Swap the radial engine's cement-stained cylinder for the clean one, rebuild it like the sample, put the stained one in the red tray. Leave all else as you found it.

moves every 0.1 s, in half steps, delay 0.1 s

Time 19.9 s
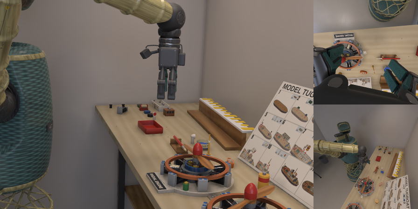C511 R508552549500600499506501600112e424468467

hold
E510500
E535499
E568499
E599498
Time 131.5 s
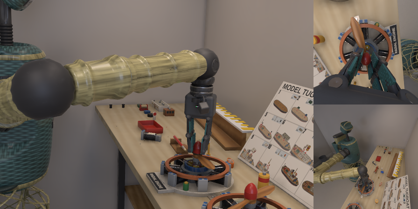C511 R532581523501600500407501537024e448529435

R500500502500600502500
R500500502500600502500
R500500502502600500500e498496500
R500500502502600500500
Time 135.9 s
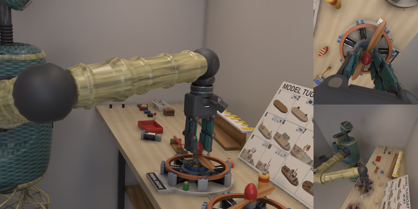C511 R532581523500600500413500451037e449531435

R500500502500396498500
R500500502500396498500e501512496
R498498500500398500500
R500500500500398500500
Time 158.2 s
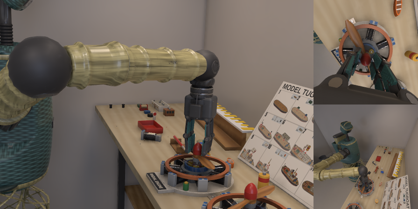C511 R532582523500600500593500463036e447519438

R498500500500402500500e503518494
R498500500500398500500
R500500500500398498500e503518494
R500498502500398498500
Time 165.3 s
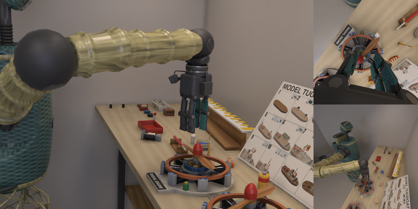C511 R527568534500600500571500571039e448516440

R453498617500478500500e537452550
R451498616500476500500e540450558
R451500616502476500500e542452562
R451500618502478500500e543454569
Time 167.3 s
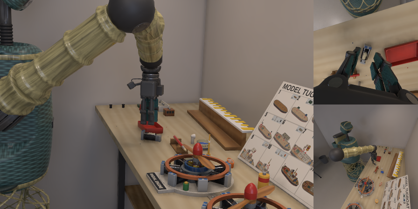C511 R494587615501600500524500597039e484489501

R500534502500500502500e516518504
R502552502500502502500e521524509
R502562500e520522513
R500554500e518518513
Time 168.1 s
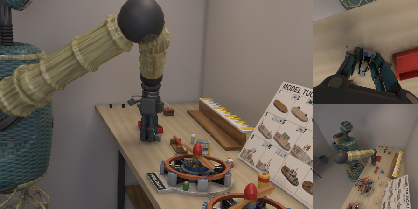C511 R494604615499600500524500597039e490496505

R500500502500500500482
hold
hold
hold
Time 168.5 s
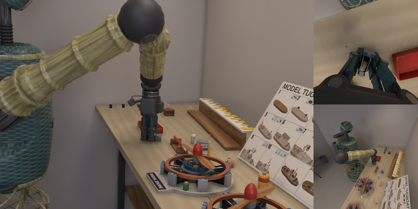C511 R494604615499600500524500597027e490496505

hold
R500498500500500500494
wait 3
R500486500
R500466500
R498436500e478478483
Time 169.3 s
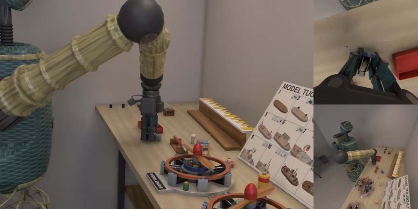C511 R494602615499600500524500597027e489495505

R498412502e471472480
R499406508500506500500e469466488
R499414518500514500500e473462502
R498440546500532500500e484458540
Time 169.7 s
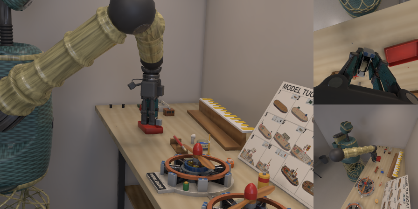C511 R494585615500600500526500596027e483489501

R494468572500552502500e493454578
R494486598500570502500e493448608
R493496610500580500500e486448625
R493500608500580498500e480452626
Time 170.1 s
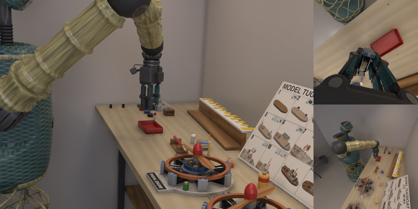C511 R493576630499600500560501580027e481479517

R494500598500572498500e478460612
R496502572502554500500e482474582
R498506544502534500500e487488549
R499504518
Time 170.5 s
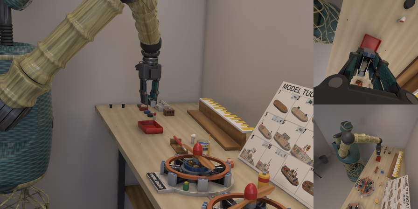C511 R492577651500600499592501539027e477470542

R499502504502504500500
hold
hold
hold
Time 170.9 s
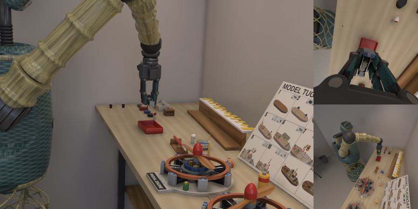C511 R492577653499600500595500532027e476470544

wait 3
R498500498
hold
R500500500
hold
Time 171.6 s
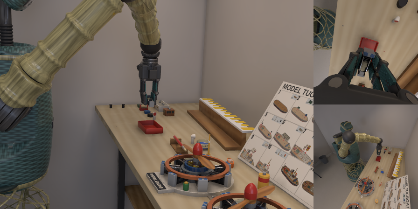C511 R491578653499600500595500532027e476470544

hold
R503516496498500498500
R507536493
R507554491e519518509
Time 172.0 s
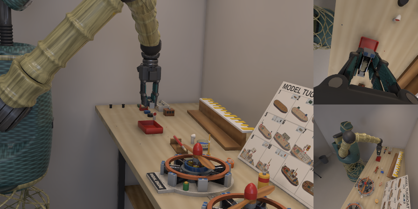C511 R492580652500600500595500532027e476470545

R507564493500498500500e525524512
R505566495e520522517
R500560498e517518521
R500546500e512514518
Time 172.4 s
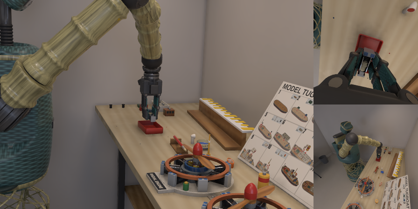C511 R493594651500600499594500533027e480474547

R500532500e508510513
R500516500e505506507
Re502500502
hold
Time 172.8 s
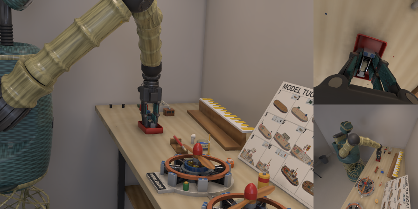C511 R493600651500600500594500533027e482477550

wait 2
R500500500
R500502500
R500504500
R498504502
R498504502
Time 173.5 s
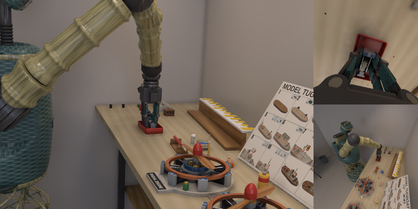C511 R493601651500600500594500533027e483477551

R500506500
hold
R500504500
hold
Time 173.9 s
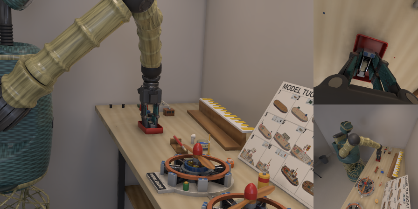C511 R493602651500600500594500533027e483477551

hold
hold
R500500500500500500510
R500500500500500500509
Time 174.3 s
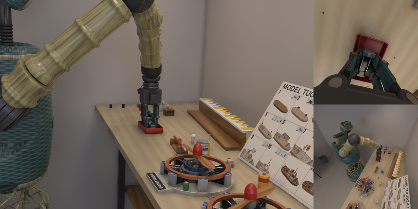C511 R493602651500600500594500533027e483477551

hold
hold
R500490500
R498476500e493494489
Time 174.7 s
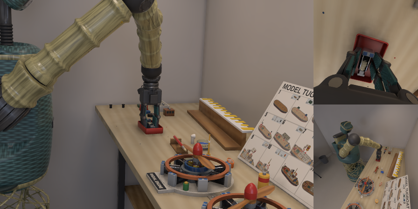C511 R493602651500600500594500533036e483477551

R498450500e487486480
R500422500e480478471
R500406500e474472466
R498402500e472472468
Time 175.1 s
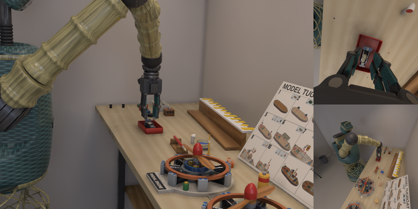C511 R493589651500600500594500533036e480474547

R498416502e477478475
R500440502e486486486
R500470500
hold
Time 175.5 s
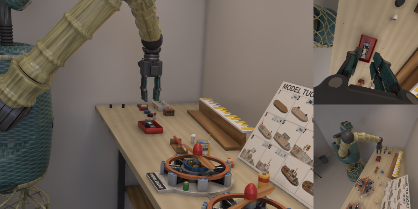C511 R493573651500600500594500533036e475469541

R500498500
hold
hold
R500500502500500500540
R500500502500500500540
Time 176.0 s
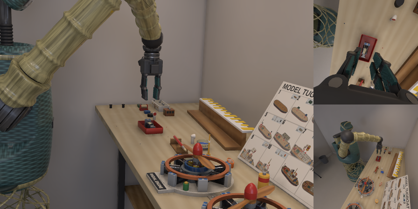C511 R493572651500600500594500533036e474468541

R500500500500500500540
R498500500500500500540
R498500500500500500535
hold
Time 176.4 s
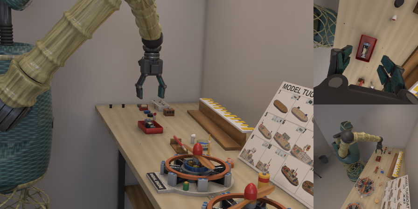C511 R493572651500600500594500533087e474468541

hold
hold
hold
hold
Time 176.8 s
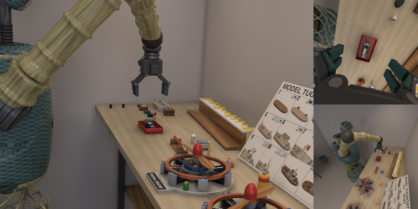C511 R493572651500600500594500533112e474468541

hold
hold
hold
hold
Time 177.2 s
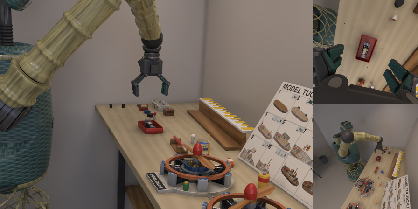C511 R493572651500600500594500533112e474468541

hold
hold
hold
hold
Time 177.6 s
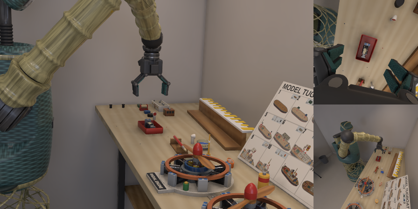C511 R493572651500600500594500533112e474468541

done
